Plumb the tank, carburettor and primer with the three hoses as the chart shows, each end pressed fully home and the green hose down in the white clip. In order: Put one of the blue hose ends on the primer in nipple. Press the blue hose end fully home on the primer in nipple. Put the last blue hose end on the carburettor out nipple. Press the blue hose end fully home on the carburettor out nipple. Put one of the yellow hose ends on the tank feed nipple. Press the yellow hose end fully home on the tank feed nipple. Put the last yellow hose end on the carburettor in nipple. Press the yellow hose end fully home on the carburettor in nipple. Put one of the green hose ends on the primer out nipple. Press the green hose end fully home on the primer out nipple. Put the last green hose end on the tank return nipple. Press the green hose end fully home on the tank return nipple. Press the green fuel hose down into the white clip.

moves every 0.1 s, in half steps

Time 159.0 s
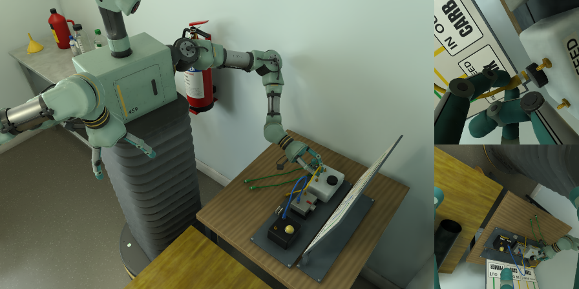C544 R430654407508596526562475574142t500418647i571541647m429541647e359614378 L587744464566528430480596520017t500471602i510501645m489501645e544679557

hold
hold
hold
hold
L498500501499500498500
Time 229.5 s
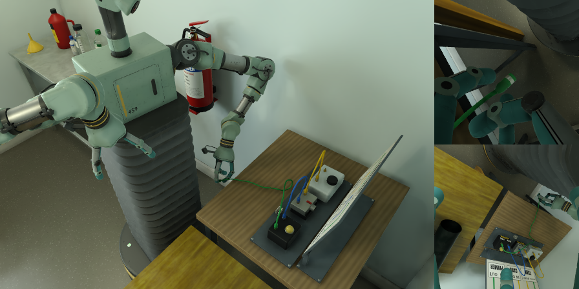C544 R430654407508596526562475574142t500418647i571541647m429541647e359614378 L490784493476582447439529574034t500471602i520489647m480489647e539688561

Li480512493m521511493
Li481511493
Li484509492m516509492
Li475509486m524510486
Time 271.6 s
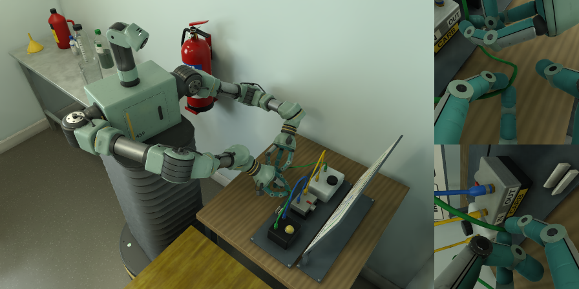C544 R555755450577561480461569561014t500528603i509501645m491501645e461685423 L549752475467564431418444487025t500545647i508498645m492498645e526727571

R468490489515522498500e499478496 L499496496500494500500
R455486482522532496500e500468494 L500494494500492500500
R446488479528540495500e497470489 L501494490500490500500
R442488470533546494500e493472481 L502496486500484500500
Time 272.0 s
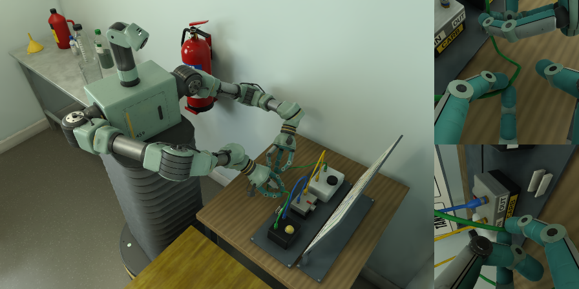C544 R548754447574562475473562574014t500528603i509501645m492501644e460680421 L550752474470564430419444484025t500545647i508498645m492498645e526728571

R439490465536552495500e488484474 L503498480499480502500
R439494457539556494500e481498464 L505500474499474502500
R441500451541558494500e478510459 L506504471500470500500
R442504447541560493500 L507506467500468500500
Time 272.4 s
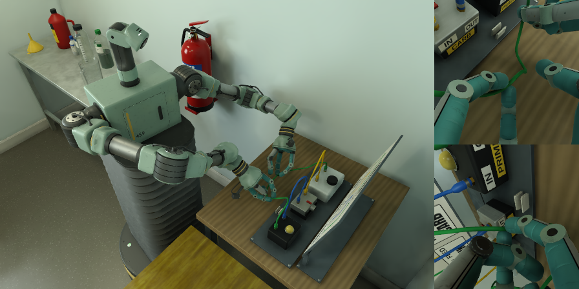C544 R538753440567566467502543590014t500528603i509501645m492501644e457678415 L551753470479564426422443473025t500545647i508498645m492498645e524730570

R444504446541560493500 L506506464500466500500
R446502446541560494500 L507504465500466500500
R448504447539556494500 L507506465500466500500
R458506449535550495500 L509506467498470499500
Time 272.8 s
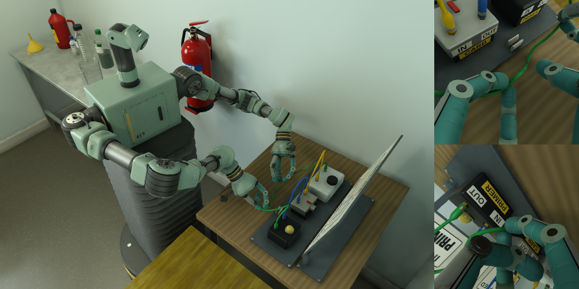C544 R529754430557573462536520591014t500528603i509501645m492501644e452681406 L553754464494564424429443458025t500545647i508498645m492498645e523735567

R467510452530542496500 L511510468498474499500e484532467
R480512457522532496500 L510512470500478500500e485530463
R490514462518524496500 L514516473500480500500
R499516466511518497500 L513516475500484500500
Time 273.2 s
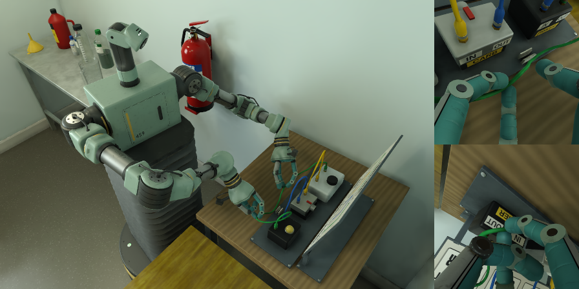C544 R525757423550578462555505583014t500528603i509501645m492501644e447686401 L556757458505564423436443448025t500545647i508498645m492498645e520740562

R505516468509514498500 L513518476500486500500
R505514472506512500500 L512514478500490500500
R504512478506508500500 L511512482500490500500
R502508484504506499500 L508508488
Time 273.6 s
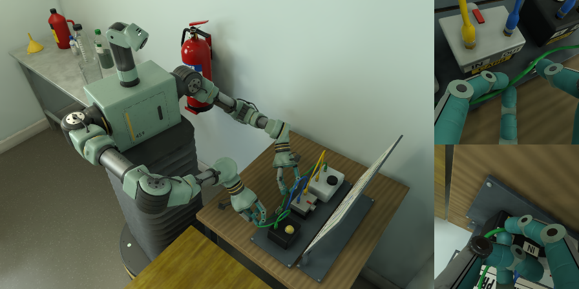C544 R526760418548579462561501579014t500528603i509501645m492501644e445689400 L559760454510564424440443444025t500545647i508498645m492498645e519743557

R501504490 L502504492
hold
hold
hold
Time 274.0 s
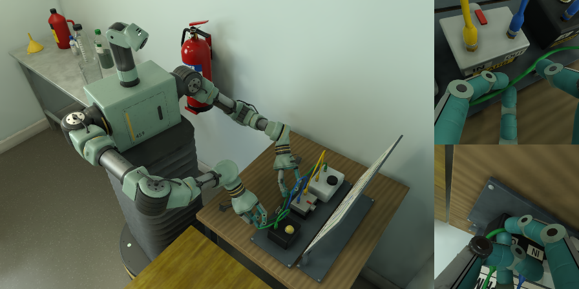C544 R526761416547580462562500578014t500528603i509501645m492501644e445690399 L560761453511564424441443443025t500545647i508498645m492498645e519744556

L498496501500498500500
hold
R496496499
hold
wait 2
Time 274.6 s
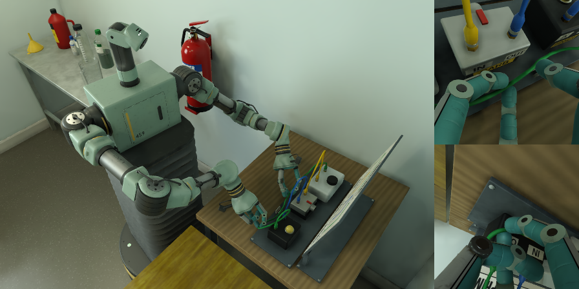C544 R526761416547580462562500578014t500528603i509501645m492501644e445690399 L560761453512564424442443443025t500545647i508498645m492498645e519744556

R496496499
R493496496 L498496499
R491496495 L498496499499502498500
R491496495
hold
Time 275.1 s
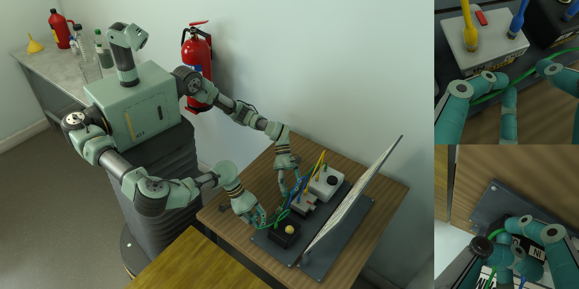C544 R525761416547580462562500578014t500528603i509501645m492502645e444690398 L560761453511564424441443443025t500545647i508499645m492499645e519744556

R496496499500502500500
hold
hold
hold
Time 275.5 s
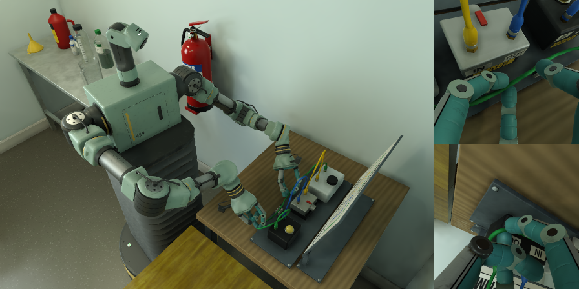C544 R525761415547580462563500578014t500528603i509502645m492502645e444690398 L560761453511564424440443443025t500545647i508499645m491499645e519744556

R494502498 L498500501502500499500
R492508498 L495506503505500497500
R490514499 L495510503510500494500
R492516500501498498500 L493514502512500493500
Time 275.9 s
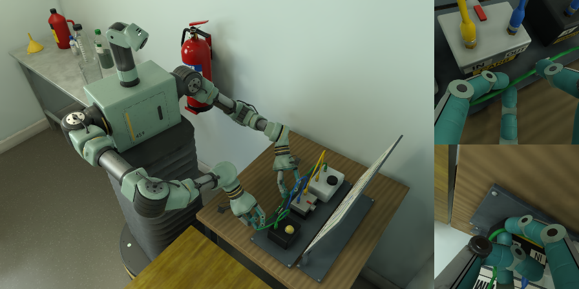C544 R525762415547580462563500578014t500528603i509502645m492502645e444691398 L559762453513566426439446442025t500545647i508499645m491499645e519744556

R494516498 L496512501517498492500
R496514499 L496512499519494491500
R497512497500500500500 L497508497522492487500
R496508499 L497506497525494486500
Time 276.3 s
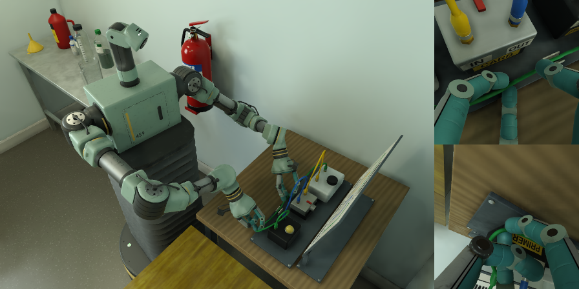C544 R525765415548579462562499578014t500528603i509502645m492502645e443694398 L559765453519573434438457434025t500545647i508499645m491499645e520744554

R496506499 L497502497525498484500
L499498498525500484500
R498498499 L498496499518502488500
hold
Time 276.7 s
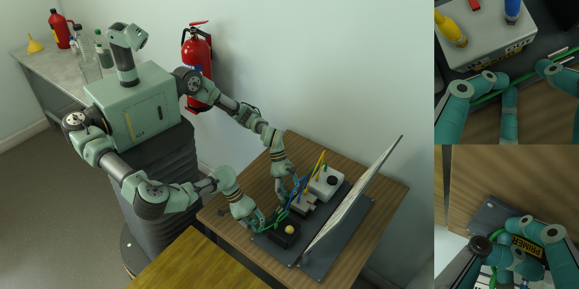C544 R525766415548580462562500578014t500528603i509502645m492502645e443694398 L559766453525579444435471429025t500545647i508499645m492499645e524742549

L498496501
hold
hold
L496498499506500493500
L496498499514500487500
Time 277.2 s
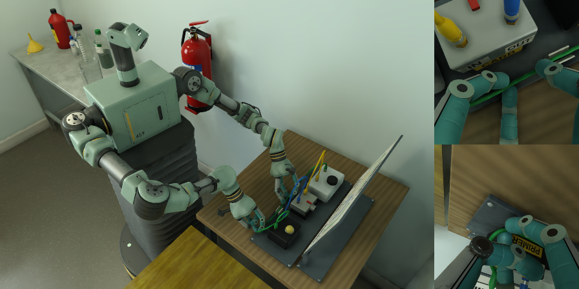C544 R525766415548580462562500578014t500528603i509502645m492502645e443694398 L559766453526580445435472429025t500545647i508499645m492499645e524742549

L493498496525502478500e507504458
L493498494533502472500
L493498494533502472500
R498496499 L495496497525502476500e499512452
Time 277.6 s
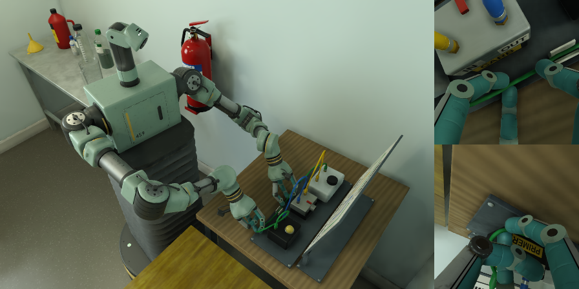C544 R525766415548580462562500578014t500528603i509502645m492502645e443694398 L559766453537583458432494427025t500545647i508499645m492499644e525742542

Re505494503 L498496499516502486500
R498496499
R498496499499502502500
hold
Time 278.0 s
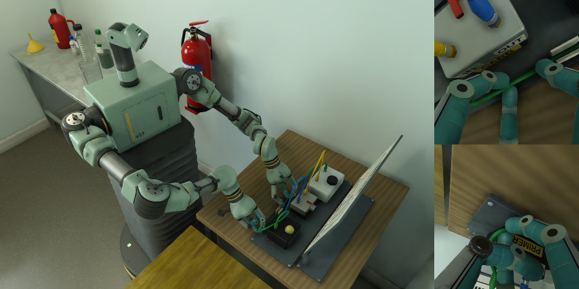C544 R525766415547580462563500578014t500528603i509502645m492502645e444693399 L559766453541584464431503428025t500545647i508499645m492500644e525744538

hold
R496498499500500500500
hold
R499496502 L501496504e491508495
R502496507 L504496509501498498500e486512496
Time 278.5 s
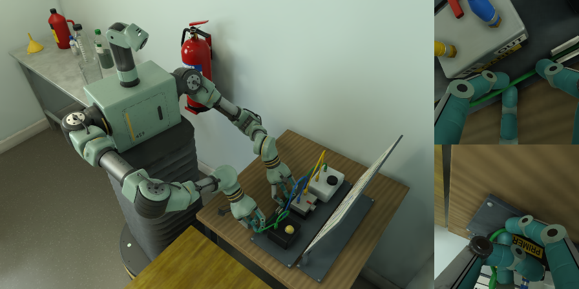C544 R525766415547580462563500578015t500528603i509502645m492503645e444693399 L559766453541584464431503428025t500545647i508499645m492500644e525744538

R509496513 L510496517501496498500e484514500
R512498518 L513496520e489512503
R515498521 L517496523500496500500e494506509
R515498523499498498500 L518496526500496500500
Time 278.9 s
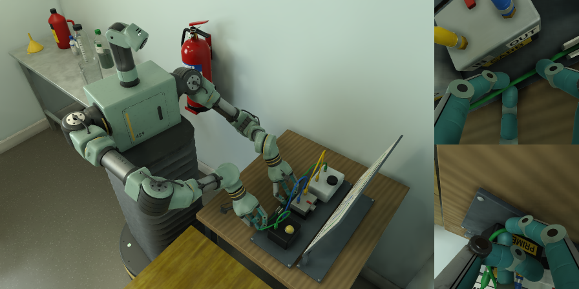C544 R527766418547580462563500578015t500528603i509503645m492503645e446693402 L562766456542583465432503427025t500545647i508500645m492500644e522746539

R515496523 L516496525500494500500
R513496522 L515496523501494498500
R513496522500500500500 L511498520501494498500
R511498520 L511498520501494498500
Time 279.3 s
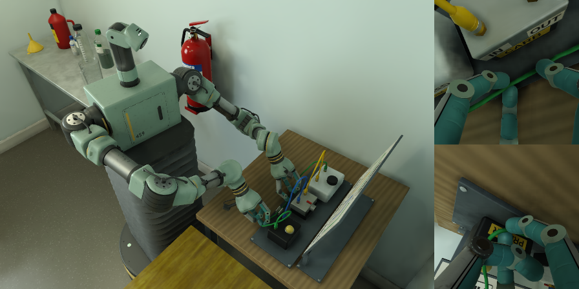C544 R530766422548579462562500578015t500528603i509503645m492503645e449694405 L565766459543583466434503425025t500545647i508500645m492500644e523745542

R513498520 L511496520500494500500
R511498520 L511496520500494500500
R510496517 L510496517
R507496514 L507498512500496500500
